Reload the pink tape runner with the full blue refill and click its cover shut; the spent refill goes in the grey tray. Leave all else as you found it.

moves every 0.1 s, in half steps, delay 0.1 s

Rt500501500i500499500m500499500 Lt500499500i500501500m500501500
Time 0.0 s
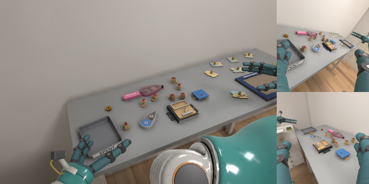C538 R597598391401506513513503599126t500425646i512574647m488574647e689645340 L471604330547509588582460460126t500575645i512426647m488426647e491631230

R496500503499500497500t500509500i500491500m500491500 L504500509496502495500t500491500i500509500m500509500
R493502505499500493500t500512500i500488500m500488500 L508502523490504490500t500488500i500512500m500512500
R484506512501498487500t500511500i500489500m500489500 L515504547480506478500t500489500i500511500m500511500
R476510519500496479500t500508499i500490499m500490499 L526504574468510467500t500492500i500511500m500511500
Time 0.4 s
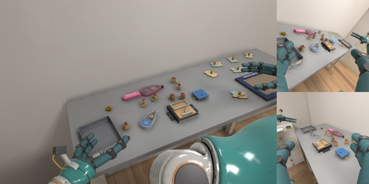C538 R595598392401511512512503599109t500436646i512562647m488562647e690642344 L472605335550511586577450462109t500564646i512437647m488437647e485628230

R471510523500496475500t500507500i500489500m500489500 L536506593461512458500t500493500i500511500m500511500e392436525
R470512525500496470500t500506500i500489500m500489500 L543510601459510455500t500494500i500511500m500511500e386432542
R470512525500496470500t500506500i500495500m500495500 L550512600457508454500t500494500i500511500m500511500e386428558
R470512525499498472500t500507500i500496500m500496500 L554512601458506452500t500494500i500511500m500511500
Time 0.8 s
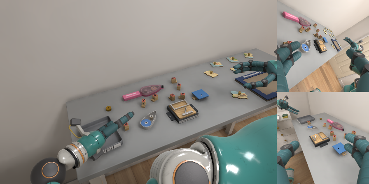C538 R589601397405531509509501600090t500444646i512551647m488551647e691630357 L482607355562518576553418476089t500556646i512450647m488450647e461614239

R469512524499498472500t500508500i500496500m500496500 L556510597460504453500t500493500i500511500m500511500
R469510524500496470500t500501500 L558510594460504453500t500492500i500511500m500511500
R469510524500496470500t500514500i500485499m500485499 L557512591457504454500t500491500i500505500m500505500
R469512524500498470500t500502500i500499500m500499500 L556512585457506454500t500491500i500505500m500505500
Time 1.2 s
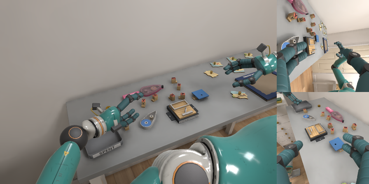C538 R582604403414550506507499600078t500451646i512545647m488545647e687618371 L495609375572517568520402503069t500547646i512462647m488462647e442603261

R469512524500498470500i500499500m500499500 L555512583456508455500t500491500e449460625
R469510524499496472500t500497499i500506500m500506500 L553512582452510458500t500501500i500501500m500501500e461456634
R471510523500496475500i500503500m500503500 L546510573454510468500t500491499i500510499m500510499e475460621
R474510518501498478500 L538508560462508477500t500496500i500501500m500501500e489460603
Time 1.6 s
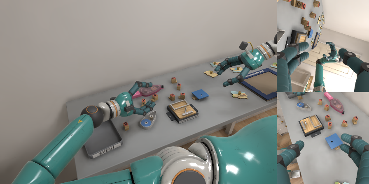C538 R577607407424565504504499600075t500453646i512545647m488545647e680611380 L505612390580515557495406532061t500542646i512464647m488464647e435597282

R478508515502498480500 L534506551466508483500t500489498i500507499m500507499e495448593
R479508513501498482500 L527506542470508488500t500499500i500496500m500496500e500450580
R481508514500498484500 L520504534474506493500t500501500e503462561
R482504513500498484500 L516504529477504496500e504480550
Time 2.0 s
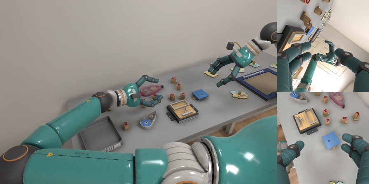C538 R572609411436576503502498600076t500453645i512546647m488546647e669604389 L512613400586520547487419557051t500535645i512466646m488467646e433586305

R482508513500498484500 L517506528476504498500e505498549
R478508515501498482500 L519506531472504501500e503510548
R477508517500498479500 L519504531470504504500e506514551
R475508516501498478500e471490516 L523506533468504508500e509518558
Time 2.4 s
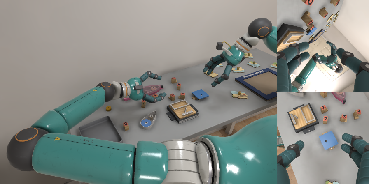C538 R567611414446584502500498600076t500453645i512546647m488546647e660600393 L516615406587529540490431572055t500536646i512465646m488465646e434587316

R472512519499496477500e442474523 L524508539461502513500e514518569
R470506522500496475500 L527504542454500521500e523506583
R469512524499496472500 L525508541452496529500
R469514524501496473500 L525506541454492534500
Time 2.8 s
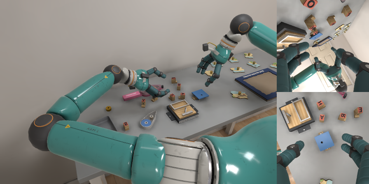C538 R561614419463593500497499600076t500453645i512546647m488546647e646593398 L521617414582551527498456590055t500537646i512465646m488465646e439589333

R467514523501496473500 L524506539454488538500
R467512523501498473500 L522506535455486544500
R468512521499498472500e426460502 L522504530459486546500
R471512520501496473500e430454498 L520504525465486542500
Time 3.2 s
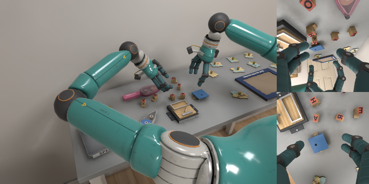C538 R555617424483598499494500600076t500453645i512546647m488546647e630586400 L525620422560580511498488599055t500537646i512465646m488465646e450585353

R478508515502498480500e447462496 L514504519474488534500
R486504508501498489500e468476496 L508502511486492522500
Re489486499 L504500505494496511500
R497500501501500498500
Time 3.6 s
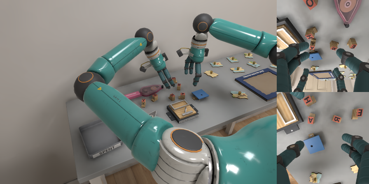C538 R552618426493600499493500600076t500453645i512546647m488546647e622581399 L527620424544590503493500600055t500537646i512465646m488465646e458581362

hold
L500498500500500500500
B501500502
B504499511
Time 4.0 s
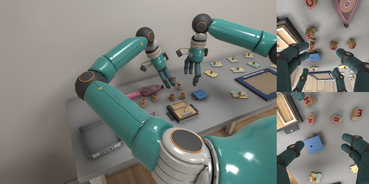C538 R551619426493600499493500600076t500453645i512546647m488546647e621580399 L527620424544590503493500600055t500537646i512465646m488465646e459581362

L500502500 B509499527
B515498544
B520498557
B522498564
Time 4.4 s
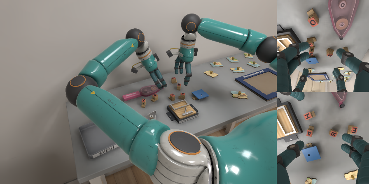C538 R535619428493600499481500598076t500453645i512546647m488546647e608580409 L511621423543590509481500598055t500537646i512465646m488465646e451581354

B522498564
B520498557
B516498545
B510499529
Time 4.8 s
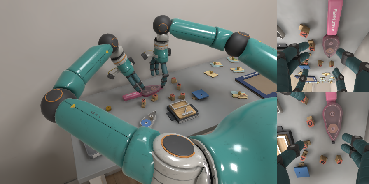C538 R511619428494600497465500594076t500453645i512546647m488546647e586580421 L488621419541590516465500594055t500537646i512465646m488465646e440581340

hold
hold
hold
hold
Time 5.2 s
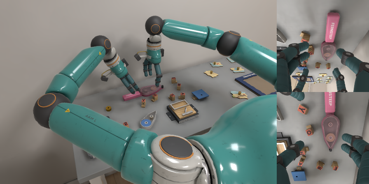C538 R508618427494600497463500593076t500453645i512546647m488546647e583580422 L486620418541590517463500593055t500537646i512465646m488465646e439581338

hold
hold
hold
R495510504t500506501i500495500m500495500 L499510506t500495500i500505500m500505500
R491522513 L498522512
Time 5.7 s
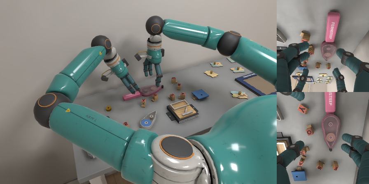C538 R508619427494600497463500593075t500454645i512546647m488546647e583580422 L486621418541590517463500593054t500536646i512465647m488465647e440581339

R485542519t500505500 L497540521500498500500t500495500i500505500m500505500
R484554521t500504500i500495500m500495500 L502548526t500495500i500505500m500505500
R487558516t500504500i500495500m500495500 L508552523500498500500t500495500i500505500m500505500
R492552510t500505500i500495500m500495500 L512548516t500495500i500505500m500505500
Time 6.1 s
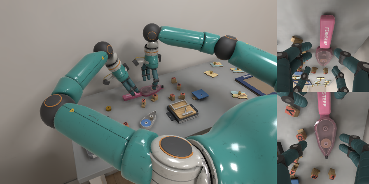C538 R505629431494600497463500593062t500460646i512539647m488539647e580586421 L486631423541590517462500592041t500529646i512471647m488471647e441586342

R496542503t500505500i500495500m500495500 L510536510t500495500i500505500m500505500
R499528502t500505500i500495500m500495500 L508526507t500495500i500505500m500505500
R500518500t500505500i500495500m500495500 L507516504t500495500i500505500m500505500
R500510500t500505500i500495500m500495500 L504510500t500495500i500505500m500505500
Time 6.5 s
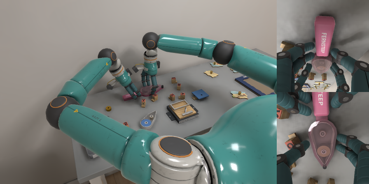C538 R504636432494600497463500593051t500466646i512534647m488534647e580589421 L488637425541590517462500592029t500523646i512477646m488477647e442589344

Rt500505500i500499500m500495500 Lt500495500i500505500m500505500
Rt500501500m500495500 L500504500t500499500i500505500m500505500
Rm500494500 Lt500493498i500504499m500505499
Rt500515496i500488498m500490498 Lt500479491i500515495m500515494
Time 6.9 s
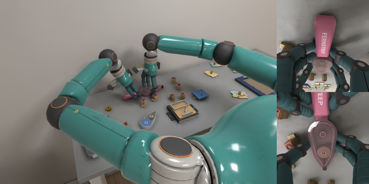C538 R504637432494600498463500593048t500467646i512534647m488530647e581590421 L488637425541590517462500592024t500521646i512479646m488480647e442589344

Rt500530490i500477494m500480494 Lt500467482i500525490m500525489
R500502500t500540482i500469490m500471489 Lt500465479i500528487m500528486
L499510502t500465480m500529487
Ri500469490m500470489 L499516502
R499498502 L499526502i500528488
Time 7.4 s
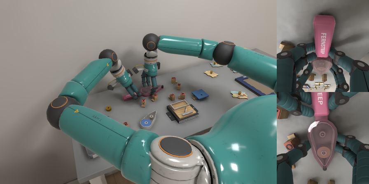C538 R504637432494600498463500593044t500470645i512532646m488529647e581590421 L488637425541590517462500592021t500519645i512480645m488480646e442589344

R499496502 L499534502
R497490501 L499540502
R496482503 L499544502
R496474503 L497546501
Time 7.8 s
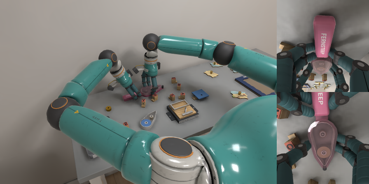C538 R505636432494600498463500593044t500470645i512532646m488529647e580589421 L488637425541589517462500592021t500518644i512480645m488480646e442590344

R498472504
R500480504
R500482504 L499542502
R498486504 L499534502
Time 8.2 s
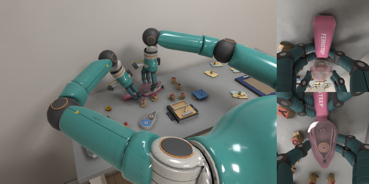C538 R505630431493600498463500593044t500470645i512532646m488529647e580586421 L488637425541589517462500592021t500518644i512480644m488480646e442590344

R497492505 L499524502
R498498504 L499514502
R499498502 L499506502
L499504502
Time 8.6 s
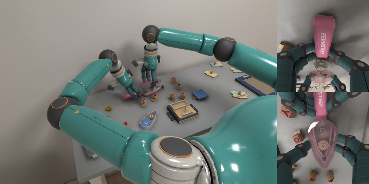C538 R504628432494600498463500593044t500470645i512532646m488529647e580585421 L488637425541590517462500592021t500518644i512480645m488480646e442589344

R499500502
hold
hold
R507496499 L500504500t500473487i500522492m500522491
R516492500504500502500 Lt500490497i500508498m500508498
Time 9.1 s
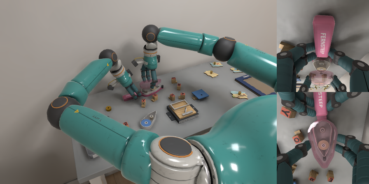C538 R504628432494600498463500593044t500470645i512532646m488529647e580585421 L488637425541590517462500592021t500518644i512480645m488480646e442589344

R535484499508500507500e549494523 Lt500501500i500499500m500499500
R553478495511500509500e569492529 L500502500t500502500i500498500m500498500
R567476494513502509500e582492529 L498496499t500502499i500497500m500497500
R573478492513502509500e587494525 L495488497t500503499i500496500m500496500
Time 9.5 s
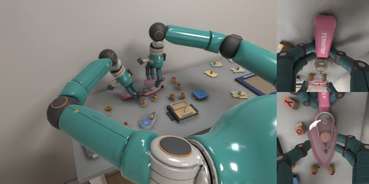C538 R513624431489599504463492593044t500470645i512532646m488529647e594584427 L488637425541590517462500592026t500522645i512478645m488478647e442589344

R575476493516500509500 L489470496t500514500i500487501m500488500
R576476491516500509500 L485456494501500503500t500521501i500480501m500481500
R576478491513502509500 L496450498499498511500i500484501
R568478492513502509500 L518452505498498520500i500490500
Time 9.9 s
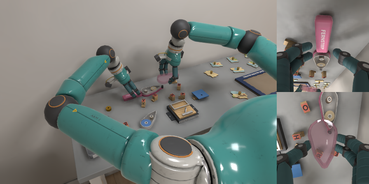C538 R529619429482597516465478591044t500470645i512532646m488529647e613583430 L486630424539591517461499592055t500537645i512464647m488465647e442585343

R553484495511500506500 L545460518496498528500
R534490496507500504500 L565472527492496532500
R514496499 L574490532488498530500t500501500
R504500500 L569504531484500525500
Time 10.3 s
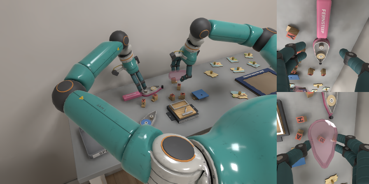C538 R539616428477595523467470590044t500470645i512532646m488529647e622582430 L496623428519597514460495592068t500543645i512458647m488458647e453577356

L553510524484500516500
L535510515490500510500
L517506507494500506500
hold
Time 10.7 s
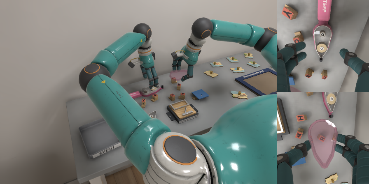C538 R539616429478595523467471590044t500470645i512532646m488529647e622582430 L506625432508600504461500592068t500543645i512458647m488458647e465576366

hold
hold
L498508499t500495500i500505500m500505500
L498516499500502500500
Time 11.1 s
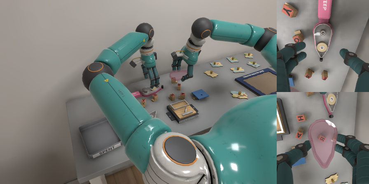C538 R539616428478595523467471590044t500470645i512532646m488529647e622582430 L506625432508600503460500592068t500543645i512458647m488458647e465576366

L496528498t500495500i500505500m500505500
L497534496501502498500t500495500i500505500m500505500
L496534495t500495500i500505500m500505500
L496530498t500495500i500505500m500505500e495506497
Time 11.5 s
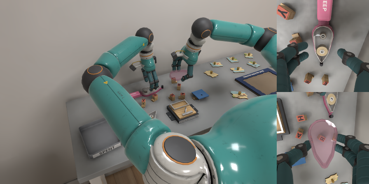C538 R539616428478595523467471590044t500470645i512532646m488529647e622582430 L505631432508600504462500592056t500537645i512464647m488464647e463580365

L498524499t500495500i500505500m500505500e496506498
L500518500t500495500i500505500m500505500e498506499
L500514500t500495500i500505500m500505500
L500506500t500495500i500505500m500505500
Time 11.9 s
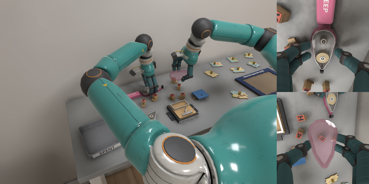C538 R539616428478595523467471590044t500470645i512532646m488529647e622581430 L505636432508600504462500592045t500531646i512469647m488470647e463580365

L500506500t500495500i500505500m500505500
Lt500498500i500505500m500505500
Lt500501500i500500499m500505500
L500500500t500498500i500501500m500501500
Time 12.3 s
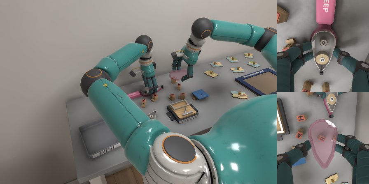C538 R539616428478595523467471590044t500470645i512532646m488529647e622582430 L505636432508600504462500592038t500529646i512472647m488475647e463581365

L500494500t500492498i500504499m500503499
L500484500t500487496i500508498m500506498
L500468500t500485495i500511497m500510497
L497458496t500487496
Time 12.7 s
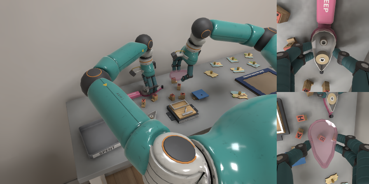C538 R539616428478595523467471590044t500470645i512532646m488529647e622582430 L505634432508600504462500592036t500527645i512472646m488475647e463579365

L488450484507500504500i500512497
L476448469515498506500
L457448445524496511500
L441454424529494514500
